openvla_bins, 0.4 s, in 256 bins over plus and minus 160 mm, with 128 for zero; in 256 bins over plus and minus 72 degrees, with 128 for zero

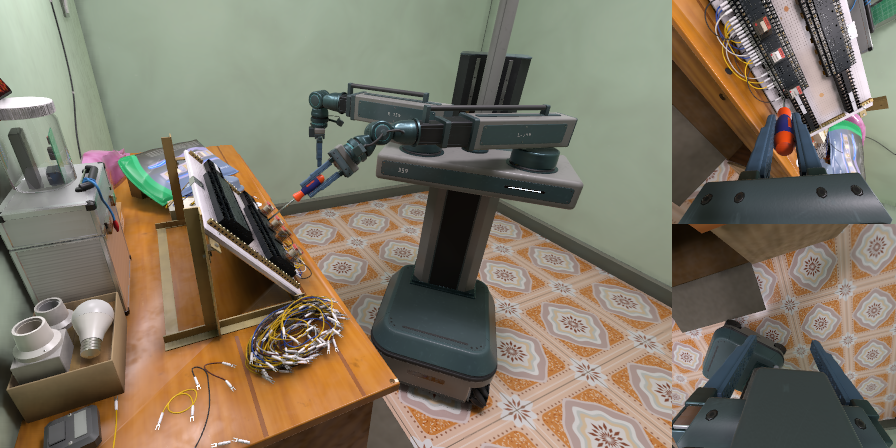R -69 -260 1469, -4 87 49, -9 -49 87, 80. L -73 -94 952, -78 62 -4, -59 -76 -26, 23. Camera 1274, 4 -87 -49

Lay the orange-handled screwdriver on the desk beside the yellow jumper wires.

128 128 128 128 128 128 255 148 121 134 127 127 130 0
